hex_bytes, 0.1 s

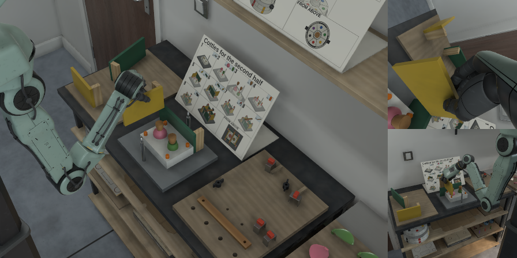R -176 1217 1305, 47 82 33, -61 3 79, 6, tips 20 43 148, 31 68 149, 8 68 150, -13 51 67. Camera 1434, 0 73 69, 100 0 0

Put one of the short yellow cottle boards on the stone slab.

8078027FF7CD7F1801FFF800800800800800800800800800800800800
